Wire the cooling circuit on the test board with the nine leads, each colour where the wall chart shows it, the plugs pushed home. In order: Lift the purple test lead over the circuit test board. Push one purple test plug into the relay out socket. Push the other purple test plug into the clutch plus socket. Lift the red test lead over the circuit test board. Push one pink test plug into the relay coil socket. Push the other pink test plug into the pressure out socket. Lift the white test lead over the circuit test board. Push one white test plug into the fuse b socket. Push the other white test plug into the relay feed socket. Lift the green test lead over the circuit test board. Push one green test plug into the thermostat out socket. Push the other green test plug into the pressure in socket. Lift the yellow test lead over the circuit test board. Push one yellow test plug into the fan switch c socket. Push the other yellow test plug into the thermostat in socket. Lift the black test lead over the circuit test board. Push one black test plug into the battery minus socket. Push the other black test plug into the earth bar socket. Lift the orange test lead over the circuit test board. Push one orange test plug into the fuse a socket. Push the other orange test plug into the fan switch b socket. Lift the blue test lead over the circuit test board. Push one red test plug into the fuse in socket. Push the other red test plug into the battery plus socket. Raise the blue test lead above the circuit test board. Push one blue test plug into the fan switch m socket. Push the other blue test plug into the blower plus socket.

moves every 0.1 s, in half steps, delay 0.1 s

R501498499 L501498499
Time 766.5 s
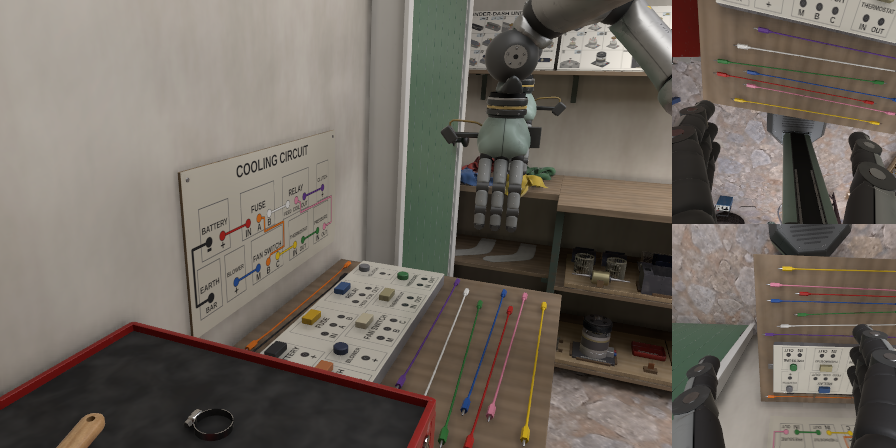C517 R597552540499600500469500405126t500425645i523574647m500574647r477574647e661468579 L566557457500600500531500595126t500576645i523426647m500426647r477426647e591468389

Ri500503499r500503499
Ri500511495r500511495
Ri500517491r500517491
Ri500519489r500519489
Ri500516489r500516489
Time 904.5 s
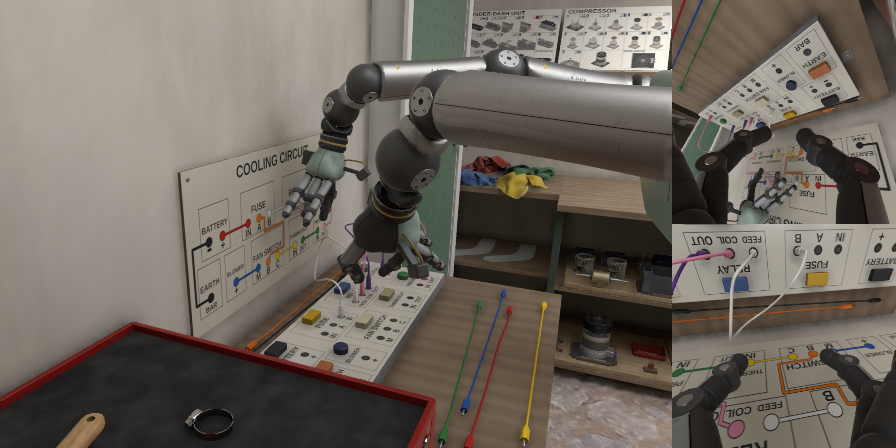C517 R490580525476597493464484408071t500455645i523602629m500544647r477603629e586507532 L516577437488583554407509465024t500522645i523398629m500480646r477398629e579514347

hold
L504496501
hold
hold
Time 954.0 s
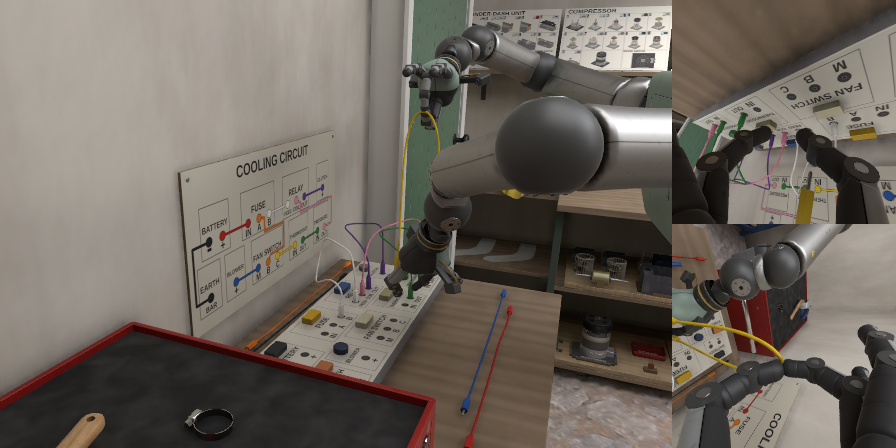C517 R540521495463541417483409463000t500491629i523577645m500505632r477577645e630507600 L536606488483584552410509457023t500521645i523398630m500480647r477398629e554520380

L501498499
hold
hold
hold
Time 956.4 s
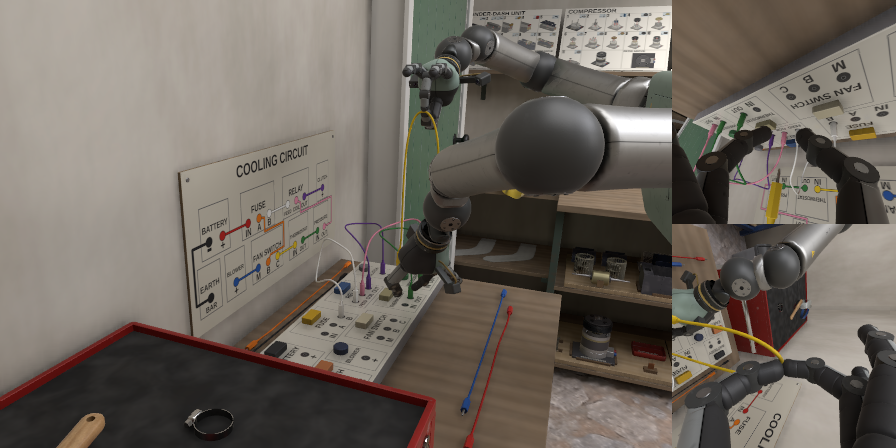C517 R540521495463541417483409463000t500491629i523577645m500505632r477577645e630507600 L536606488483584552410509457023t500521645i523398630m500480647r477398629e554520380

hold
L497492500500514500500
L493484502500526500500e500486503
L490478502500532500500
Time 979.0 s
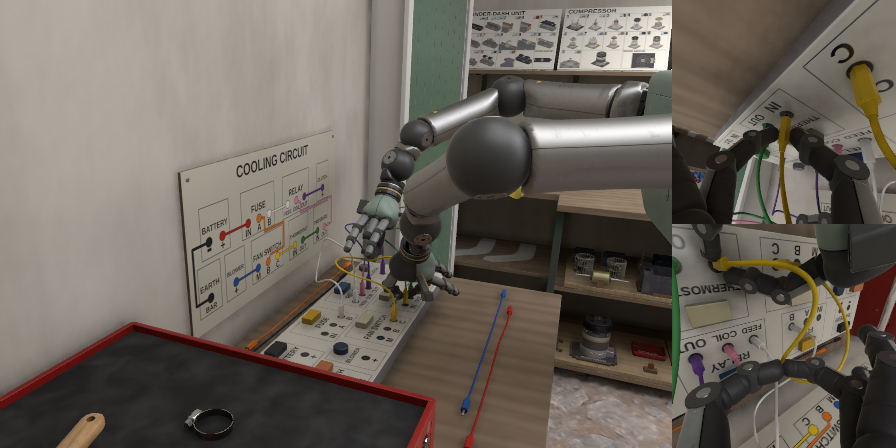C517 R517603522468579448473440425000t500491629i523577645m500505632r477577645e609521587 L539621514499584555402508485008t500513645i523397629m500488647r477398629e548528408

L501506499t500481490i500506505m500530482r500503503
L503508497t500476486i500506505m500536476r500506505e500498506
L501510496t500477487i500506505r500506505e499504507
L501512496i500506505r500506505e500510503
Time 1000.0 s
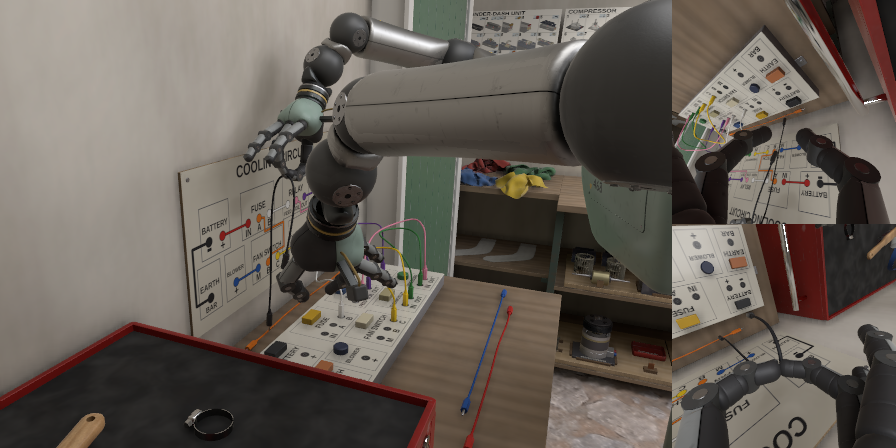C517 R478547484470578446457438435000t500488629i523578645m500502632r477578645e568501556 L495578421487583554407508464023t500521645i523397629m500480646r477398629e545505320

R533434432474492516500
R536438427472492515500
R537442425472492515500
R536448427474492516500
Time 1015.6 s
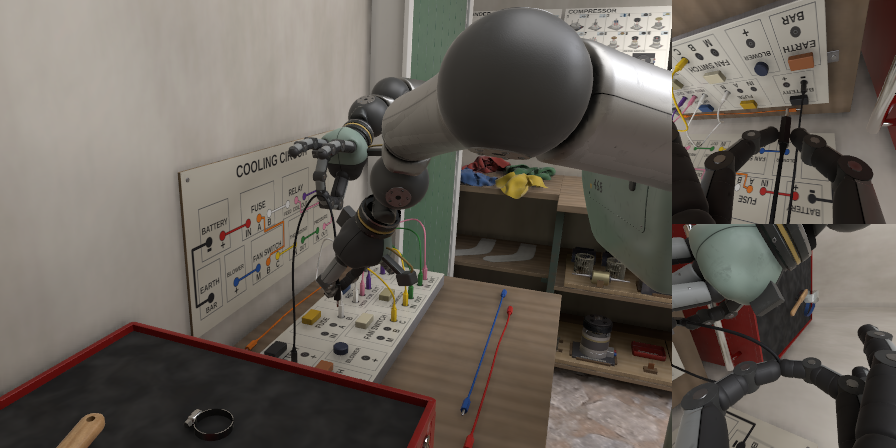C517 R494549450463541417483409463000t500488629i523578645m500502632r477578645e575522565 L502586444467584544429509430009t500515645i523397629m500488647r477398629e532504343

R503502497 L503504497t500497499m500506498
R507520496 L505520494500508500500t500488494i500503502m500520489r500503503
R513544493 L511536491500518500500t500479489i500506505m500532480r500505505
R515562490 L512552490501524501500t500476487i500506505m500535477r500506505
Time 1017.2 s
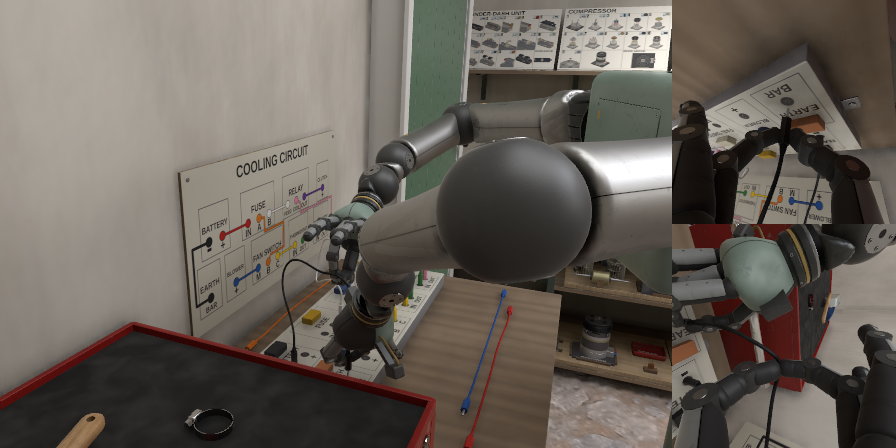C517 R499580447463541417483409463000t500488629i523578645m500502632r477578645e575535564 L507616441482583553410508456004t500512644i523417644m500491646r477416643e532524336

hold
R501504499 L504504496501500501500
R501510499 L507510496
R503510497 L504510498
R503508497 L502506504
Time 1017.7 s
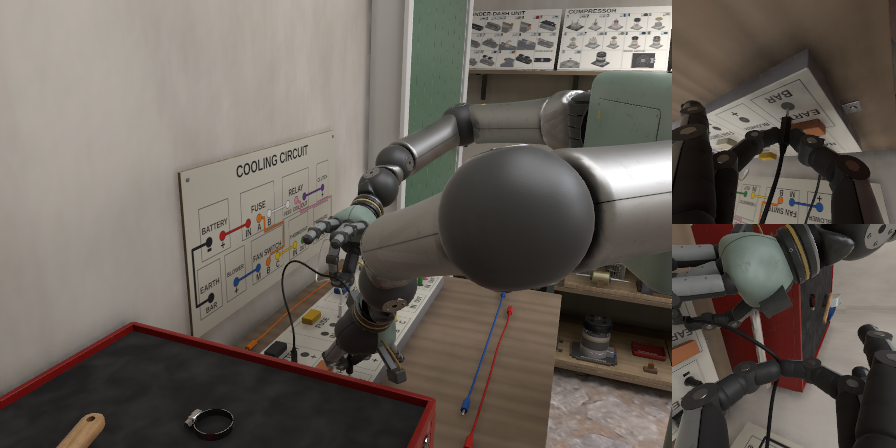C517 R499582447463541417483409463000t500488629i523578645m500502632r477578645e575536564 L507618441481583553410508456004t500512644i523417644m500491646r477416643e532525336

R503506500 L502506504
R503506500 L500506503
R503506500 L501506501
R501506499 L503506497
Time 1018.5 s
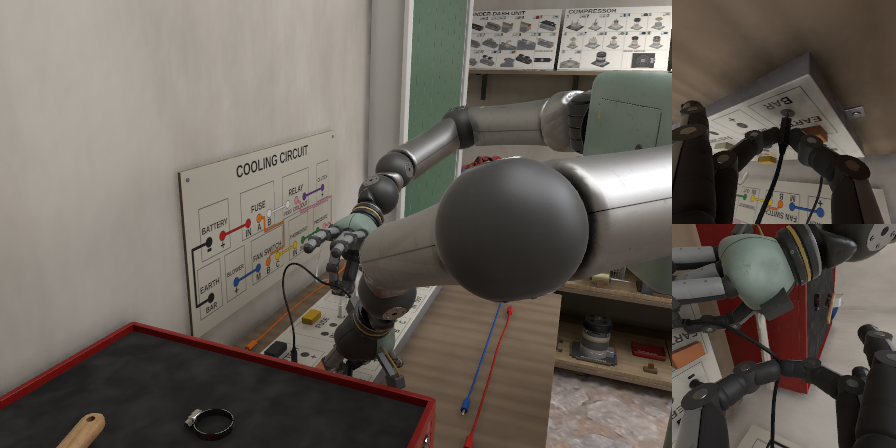C517 R499586447463541417483409463000t500488629i523578645m500502632r477578645e575538564 L507621441481582554410508456003t500512644i523417644m500491646r477416643e531528337

L503518494
L504520493
R499498499 L504524493
L504526493
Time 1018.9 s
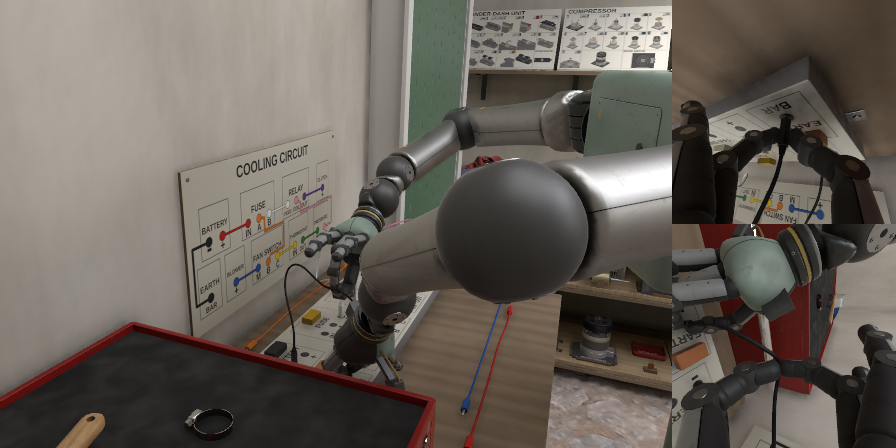C517 R499587447463541417483409463000t500488629i523578645m500502632r477578645e575538564 L507622441481582554410508456003t500512643i523417644m500490646r477416643e531528337

hold
hold
L505510494
L504502496
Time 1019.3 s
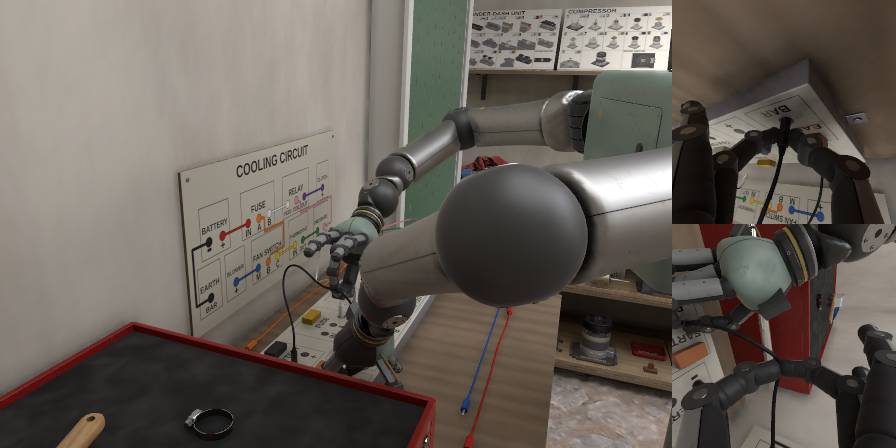C517 R499587447463541417483409463000t500488629i523578645m500502632r477578645e575538564 L507623442481582554410508456003t500511643i523417644m500490646r477416643e531529337

R501498499 L504498496
L504494496
L503496497
L503500497
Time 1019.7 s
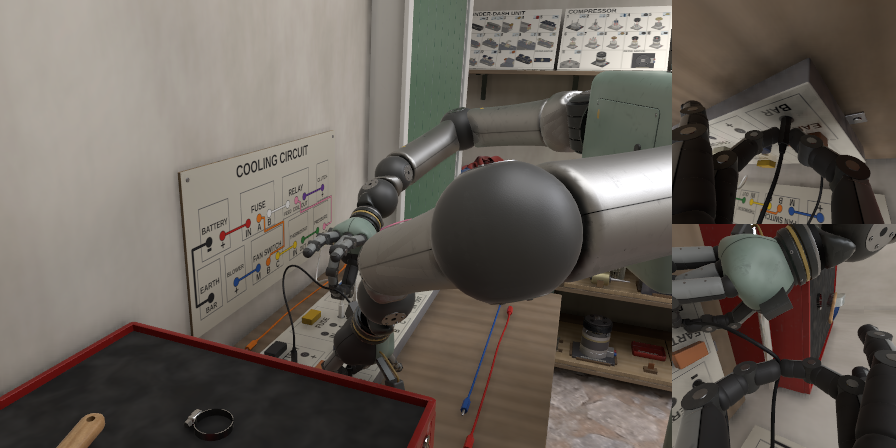C517 R499587448463541417483409463000t500488629i523578645m500502632r477578645e575538564 L507623441481582553410508456003t500512644i523417644m500491646r477416643e531528337

hold
hold
Lt500483491i500495497m500527484r500497498
Lt500494498i500498499m500510496r500499499
Lt500501500i500501500m500500501r500499500
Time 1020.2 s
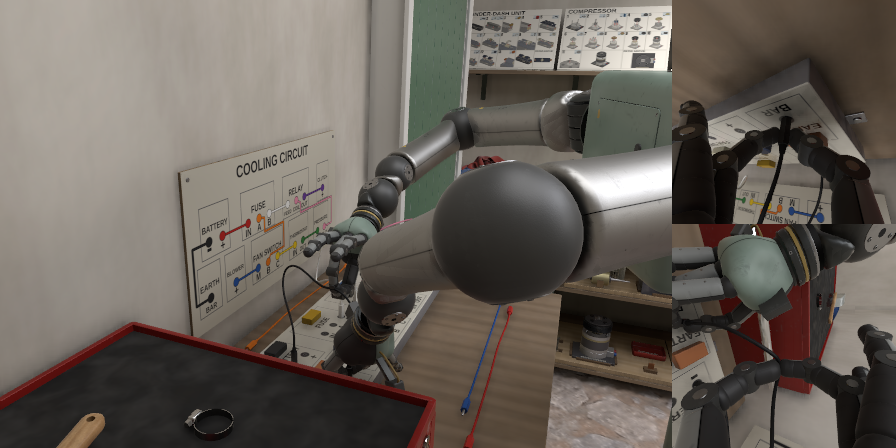C517 R499587447463541417483409463000t500488629i523578645m500502632r477578645e575538564 L507623441481582553410508456004t500512644i523416643m500490646r477416643e531529337

Li500501501m500499500
Lt500501500r500498499
Lm500500499
L501498499t500503500i500496497m500496499r500496497
Lt500508500i500491494m500492499r500492494
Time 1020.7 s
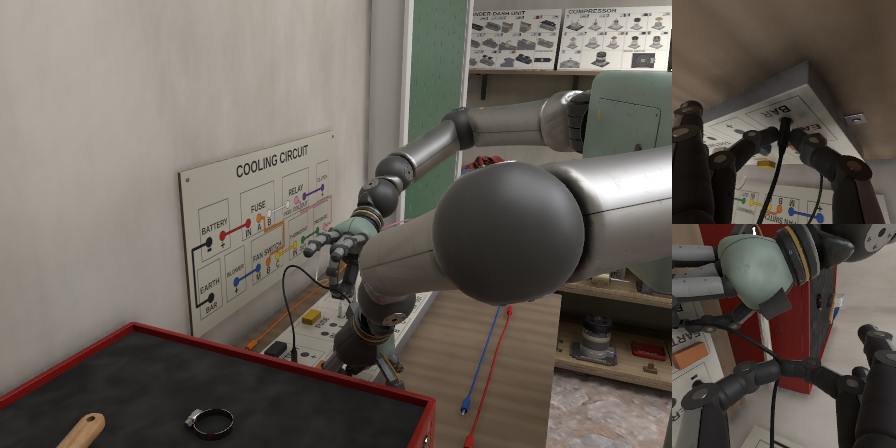C517 R499587447463541417483409463000t500488629i523578645m500502632r477578645e575538564 L507623441481583553410508456009t500514644i523416643m500488646r477415643e531529337

Lt500509500i500486491m500492500r500490493
Lt500505501i500488492m500495501r500485489
Li500492493
Li500495495r500493495
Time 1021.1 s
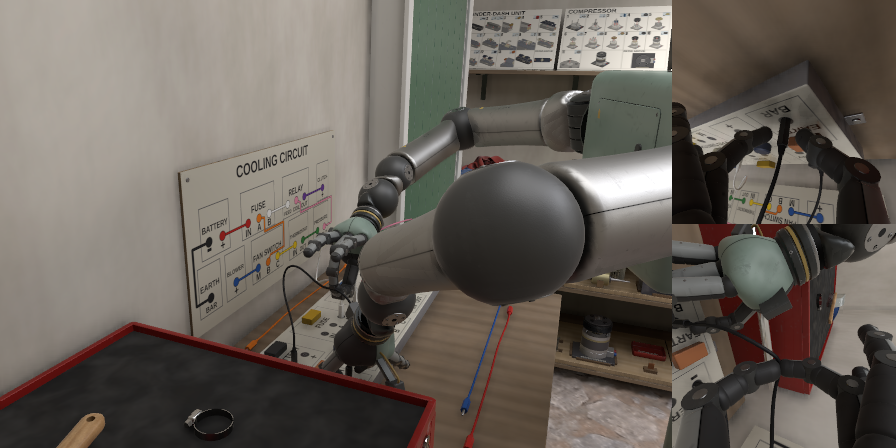C517 R499587447463541417483409463000t500488629i523578645m500502632r477578645e575538564 L507623441481583553410508456023t500521644i523404635m500480646r477408638e531528337

L503496494i500495495r500496496
L509488476r500496497
L517476458
Re496500499 L517452453e525466453
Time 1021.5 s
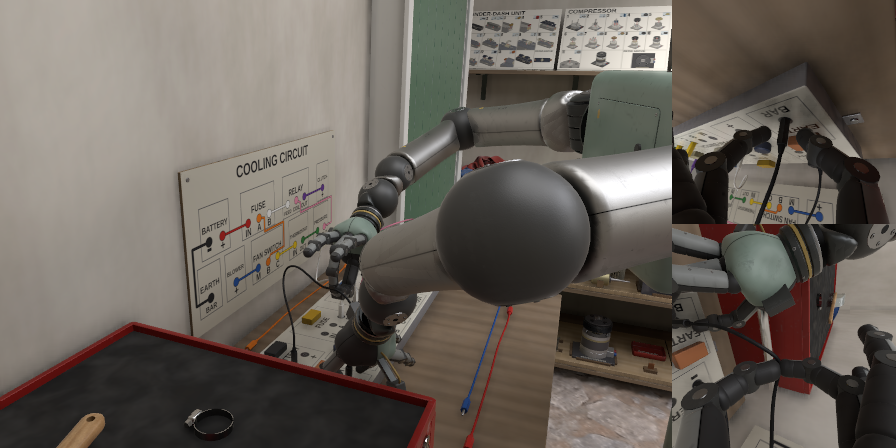C517 R499587448463541417483409463000t500488629i523578645m500502632r477578645e575538564 L508622439481583553410508456024t500522645i523399630m500480647r477400631e532528335

L516428457e528452455
L515418467e527448462
R501498499501498501500 L512414473
R503500491510496498500 L515418467
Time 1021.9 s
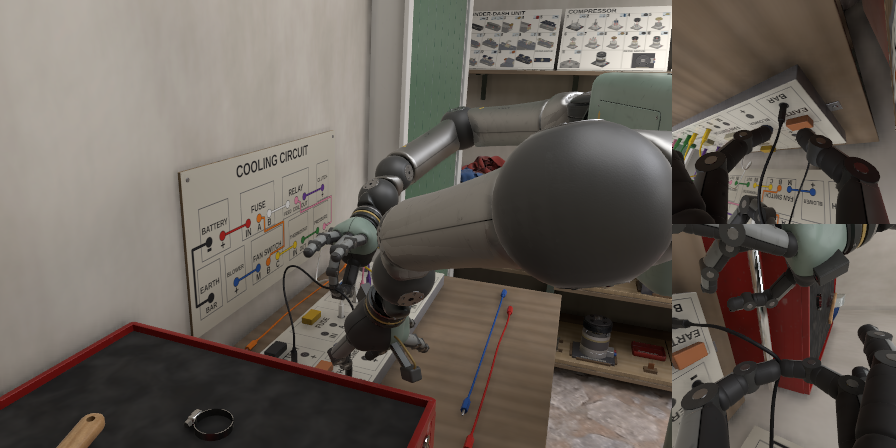C517 R499587447463541417483409463000t500488629i523578645m500502632r477578645e575538564 L511608430481582554410508456024t500522645i523398629m500480647r477398630e539519324

R504500484520492497500 L520426456499504499500
R505498477527488498500 L527432443
R505500474531488496500 L532444434499506499500
R505502472534488496500 L535450431499506499500
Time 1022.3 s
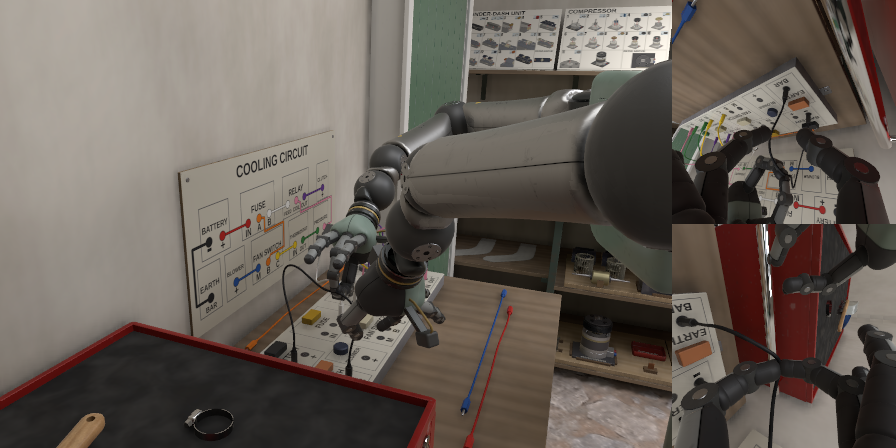C517 R499587445468552420485414451000t500488630i523578645m500502632r477578645e569534560 L515592421482582554410508458024t500522645i523398629m500480647r477398630e549511314

R505506472534486496500 L533452432499506499500
R505516472532486498500 L529460440499506499500e562494460
R506526470532488498500 L525466450497506497500
R506540470527490498500e449478435 L521472460
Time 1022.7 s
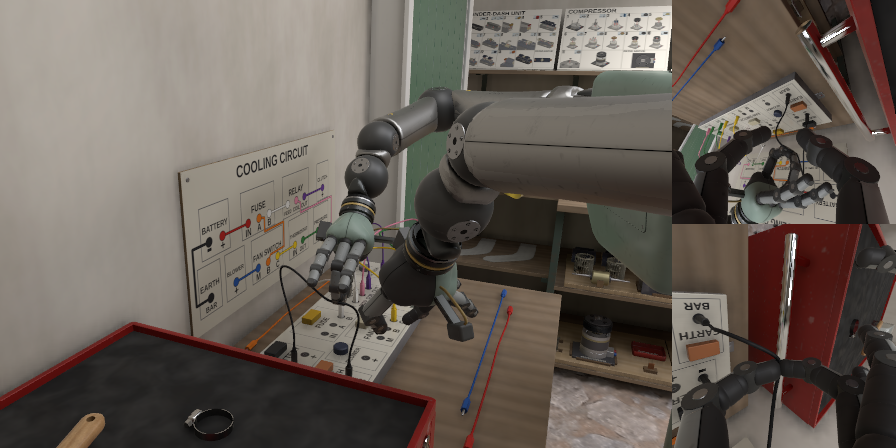C517 R500590438477571433489430430000t500488630i523578645m500502632r477578645e557526550 L522582407485583554408508462024t500522645i523398629m500480647r477398630e564510301

R506546473521492498500e457490440 L517478470499504499500
R504530484e476500467 L511488486
Rm500486490
R503500506500500500500
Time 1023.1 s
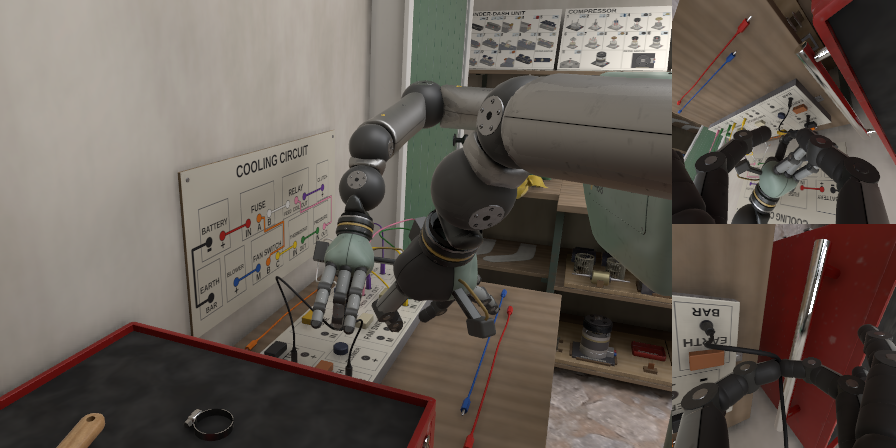C517 R501598432482581444492442419000t500488630i523578645m500502632r477578645e548523539 L526577400487583554407509464024t500522645i523398629m500480647r477398630e572511297

L502496504
hold
hold
R503498497507500498500t500506498i500502499m500489494r500502499
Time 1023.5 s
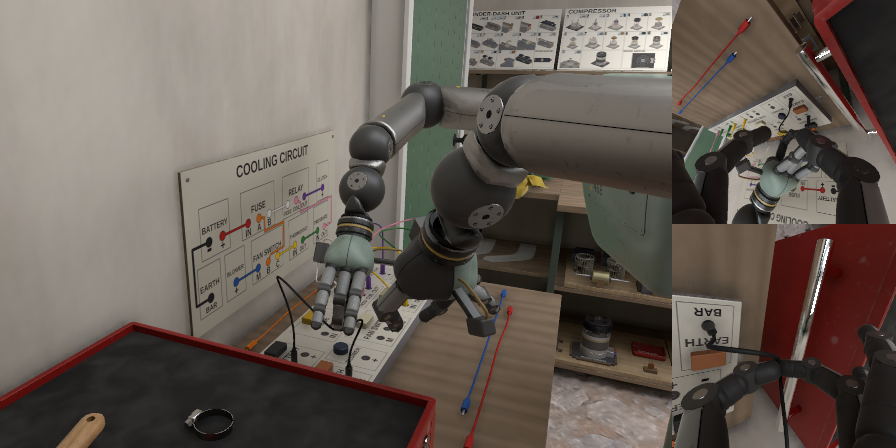C517 R501598433482581444492442419000t500488630i523578645m500502632r477578645e548523539 L526577400488584554407509464024t500522645i523398629m500480647r477398630e572511297

R501496499516502498500t500492508i500512494m500507506r500511494
R501494499518502498500t500474514i500518490m500530512r500518490
R503496500518502498500t500468514i500514491m500538512r500517489
R501494501518502498500t500474508i500511492m500534508r500513491
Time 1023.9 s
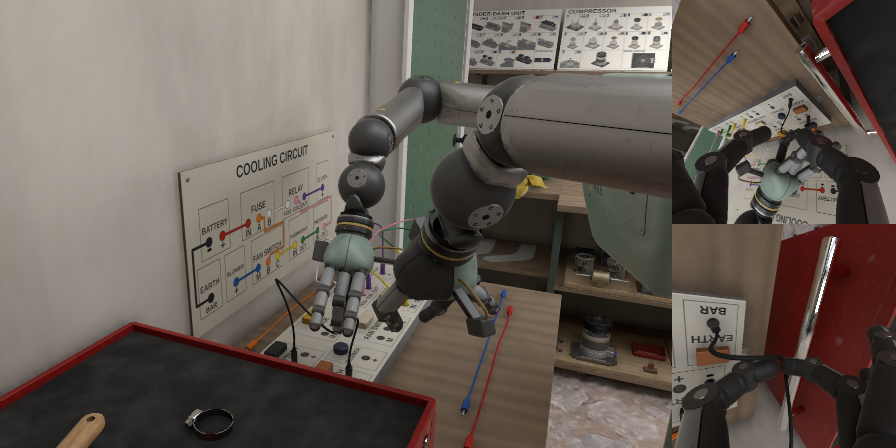C517 R501598433483586451490449414011t500481637i523588640m500510638r477588640e545519534 L526577400488584554407509464024t500522645i523398629m500480647r477398630e572511297

R501492501518502498500i500509493r500509493
R503492500520502497500i500508494r500506495
R501494499520502497500
R501492499518502498500t500499499
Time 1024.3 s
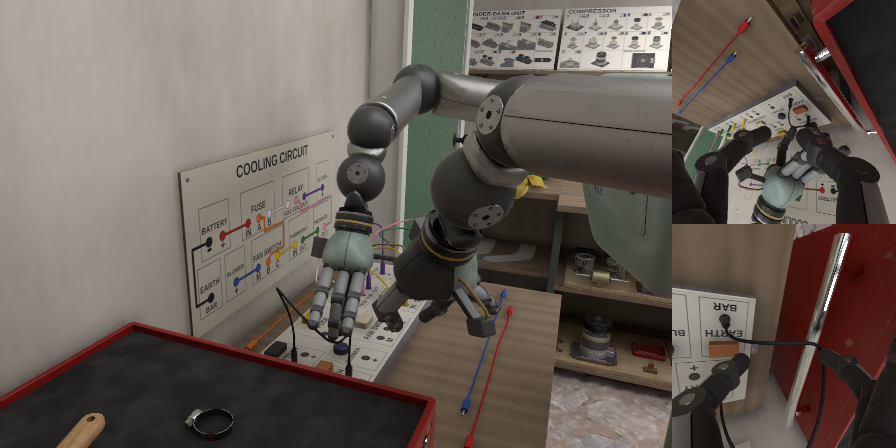C517 R501597433484592464488462408070t500455646i523601630m500543646r477602630e542514525 L526577400488584554407509464024t500522645i523398629m500480647r477398630e572511297

R501492501518502498500r500502498
R501490501518502498500
R503488500518502498500r500504497
R503486500518502498500
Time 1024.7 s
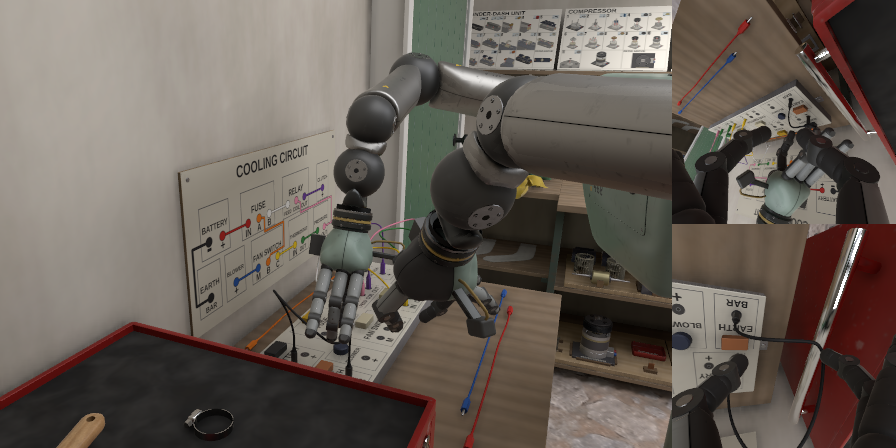C517 R501596433486596477486475404072t500455645i523601630m500544646r477600631e539509515 L526577400488584554407509464024t500522645i523398629m500480647r477398630e572511297

R501486499517500499500r500502498
R503484500510500501500
R501480501504500501500
R503476503503500503500e503480491
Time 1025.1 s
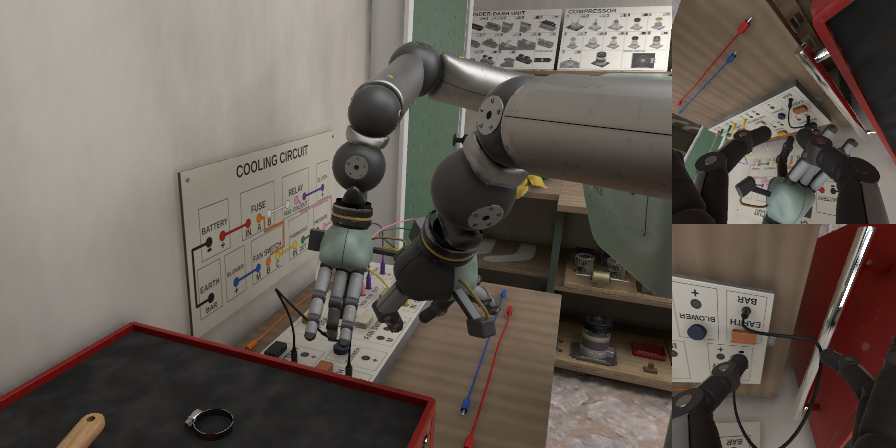C517 R501593432486598488485486402072t500454645i523601630m500544646r477603629e538504507 L526577400488583554407509464024t500522645i523398629m500480647r477398630e572511297

R503474503e504478493
R503466500502498504500e506476497
R503460500502498504500e511464494
R501454501502498504500i500502498e517452491
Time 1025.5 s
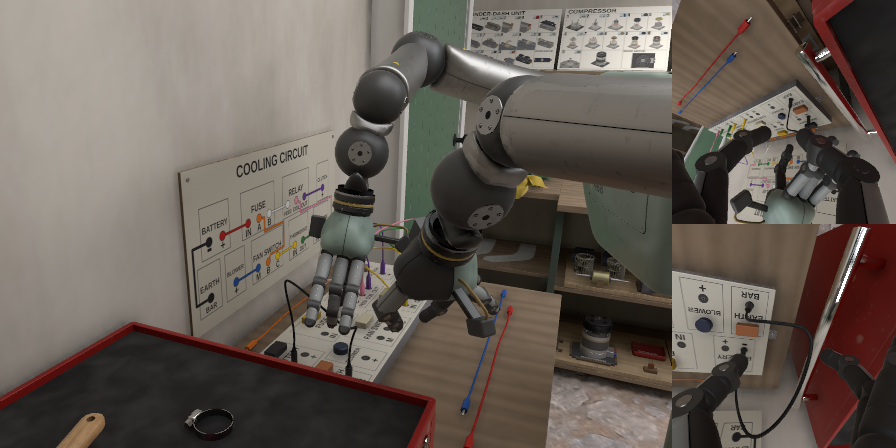C517 R501587432484598490486488402072t500454645i523601630m500544646r477603629e539499506 L526577400488584554407509464024t500522645i523398629m500480647r477398630e571510297

R503450503503498506500e517456494
R503452503503500506500e513468495
R503462503502500504500
R501478501
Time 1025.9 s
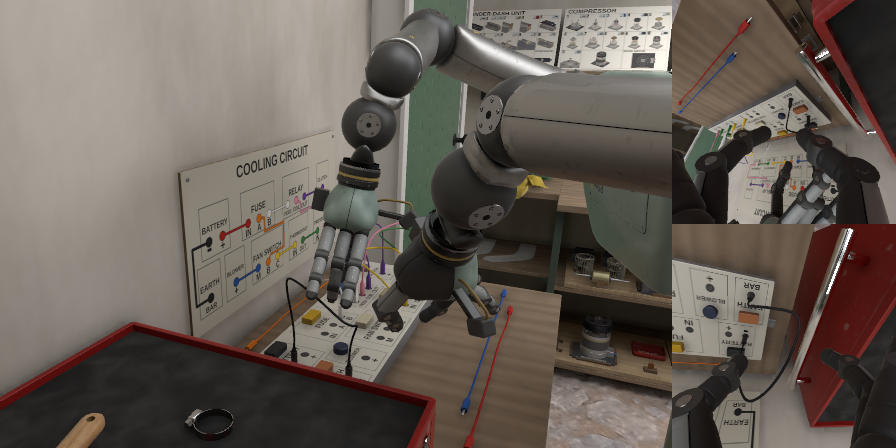C517 R501577432481598492487489401072t500454645i523601631m500544646r477603629e543490505 L526577400488583554407509464024t500522645i523398629m500480647r477398630e571510297

R501492501
hold
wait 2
R503498503
R503498506 L503498503
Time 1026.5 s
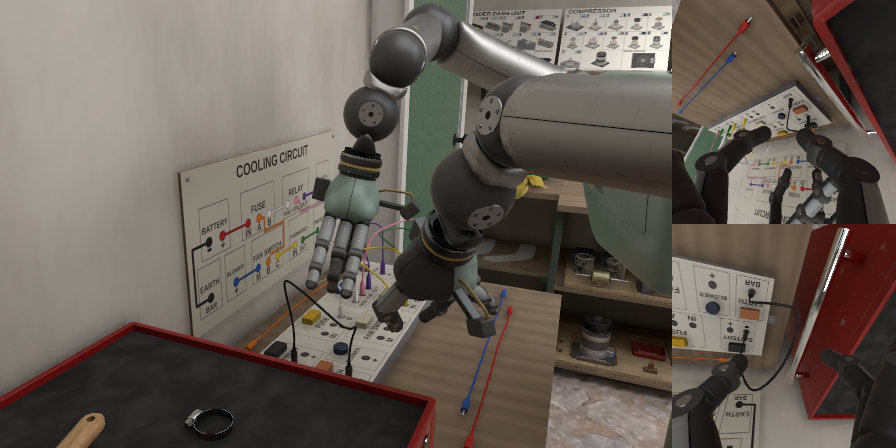C517 R501575432480598492488489401072t500454645i523601631m500544646r477603629e543488505 L526577400488584554407509464024t500522645i523398629m500480647r477398630e571510297

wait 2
L503498503
hold
R503500506t500502498i500502498m500498498 L500498506
R497506527500506497500t500505493m500495493 L484498520
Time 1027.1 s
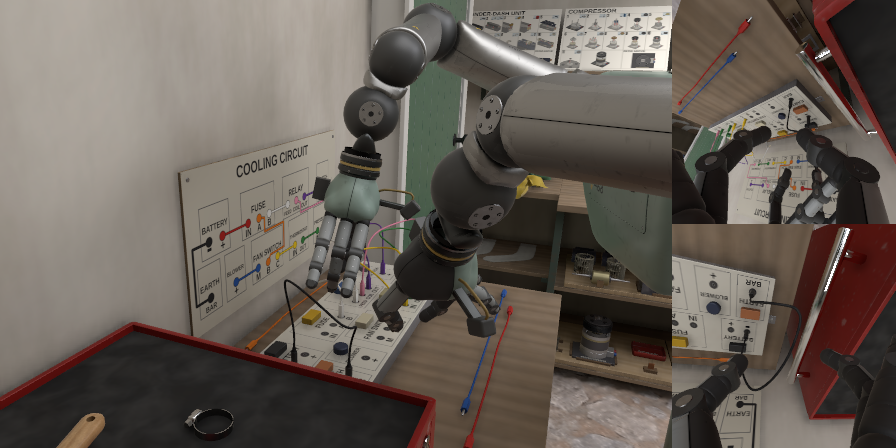C517 R501575433480598492488489401072t500454645i523601631m500544646r477603629e544488505 L526577400488584554407509464024t500522645i523398629m500480647r477398630e571510297

R487514554500512494500t500509489m500492489 L464498541
R480522577500516494500t500510486i500502498m500491487 L447498560
R476528593498518493500t500508494m500499501r500499501 L434498570
R476530596500520492500t500503500i500500499m500495501r500496503e507520551 L433498571
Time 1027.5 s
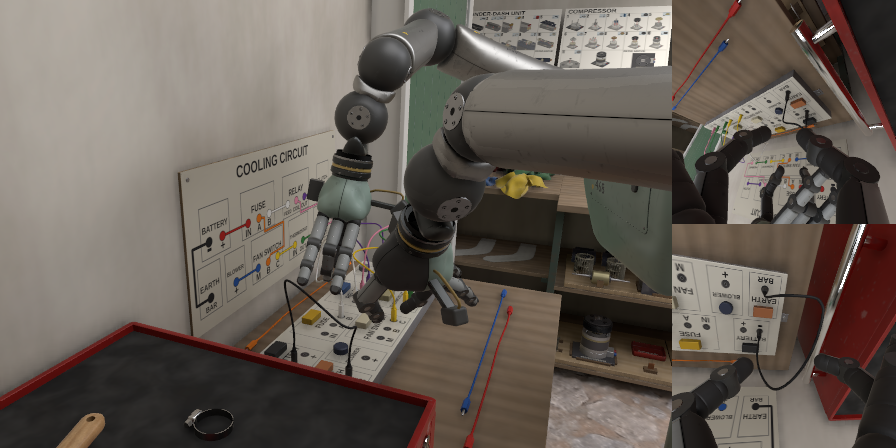C517 R498578443482598493480490403054t500463635i523601631m500534636r477603629e544491512 L518577407488584553407509464024t500522645i523398629m500480647r477398630e561507304

R477528594500522492500t500496503i500502498m500498496r500499500e508516544 L437498567
R477526591500520492500t500497499i500503497m500498493r500501499 L447496557
R479528593500520492500t500499496m500500495 L455496548
R477530594500522492500t500502498m500501500 L463498539e467492543
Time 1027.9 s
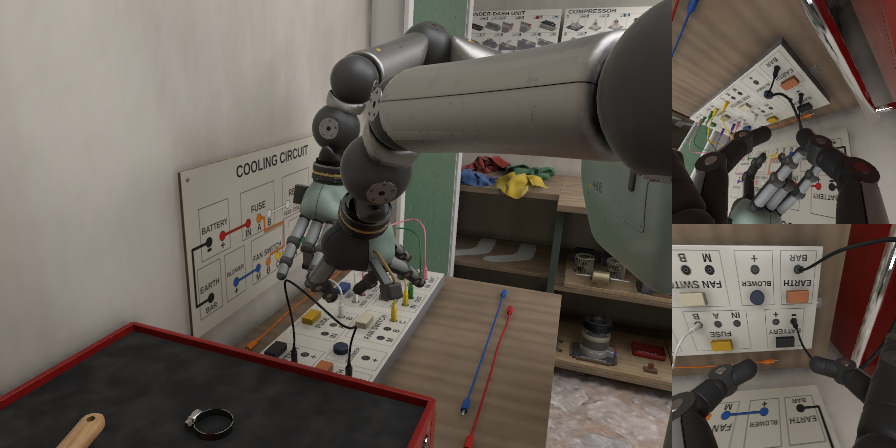C517 R493584463488599495464491407048t500465633i523599633m500531632r477601630e546495524 L504577421488584553407509464024t500522645i523398629m500480647r477398630e547503318

R475530594500522492500t500504499i500502498m500494498r500497503 L471498531e477492533
R476536593501520493500t500501498i500504496m500499499r500500501 L486496517
R479544587501518493500t500501500i500504497m500496498r500499501 L499498504
R484556570500516494500t500500499m500502500r500501499
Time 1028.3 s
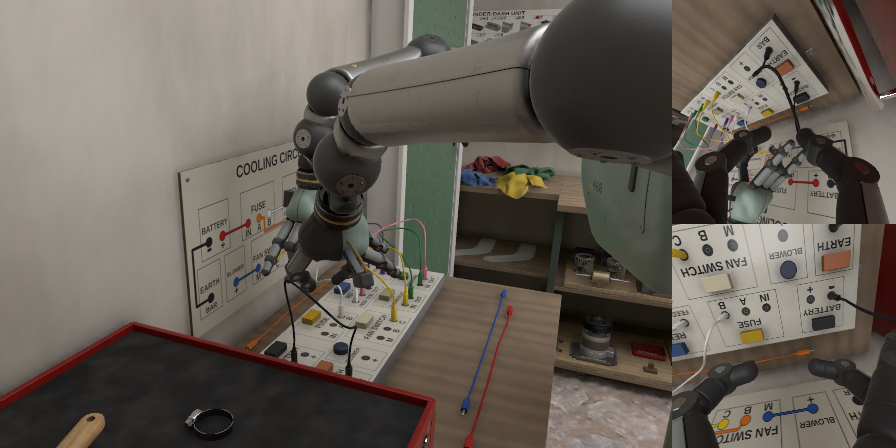C517 R487592484494600496449494414043t500467630i523598633m500529630r477602630e548501532 L497577428488584553407509464024t500522645i523398629m500480647r477398630e542501325

R487570554501512496500e490538502
R494578533i500502498r500503497e487542496
R499572510500502500500e487542493
R501562501e488538492
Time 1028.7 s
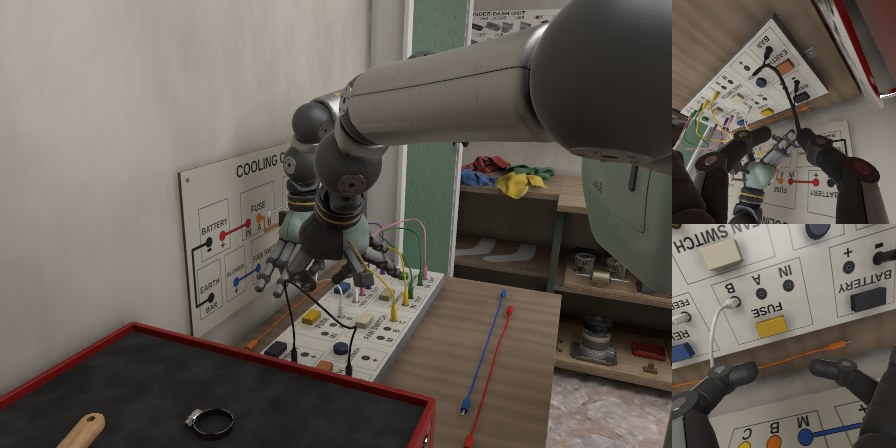C517 R484607497498600497442496419045t500467629i523602630m500530630r477601631e547509534 L497577428487584553407509464024t500522645i523398629m500480647r477398630e542501325

R503546500e491526492
R504526498e494518495
hold
hold
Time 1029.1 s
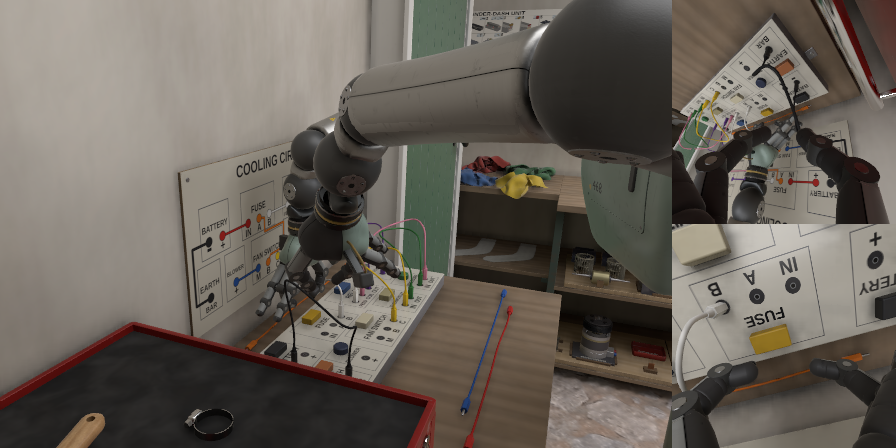C517 R484617497498600497442496419045t500468629i523602629m500530630r477600631e545515533 L497577428487584553407509464024t500522645i523398629m500480647r477398630e542501325

hold
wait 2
R501498499 L501500499
R500498497
L501498499
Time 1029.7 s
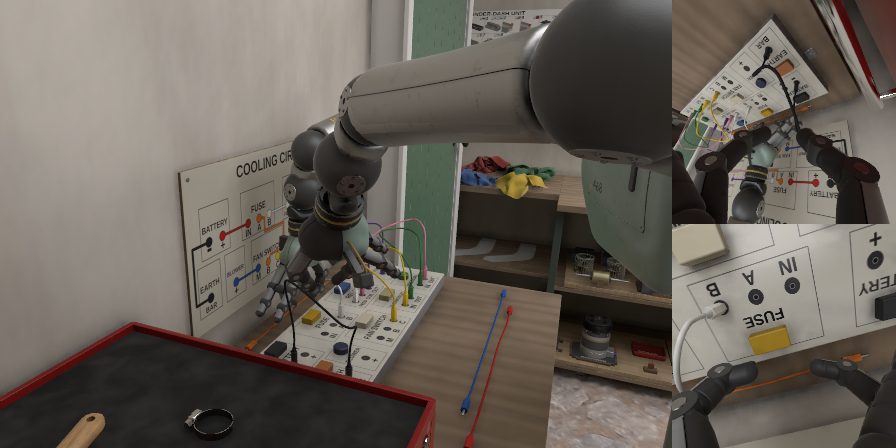C517 R484618497497600496442496419045t500468629i523603629m500530630r477600631e545515533 L497577428487584553407509464024t500522645i523398629m500480647r477398630e542502325

hold
hold
hold
R480502492502492507500
R457508484502486513500
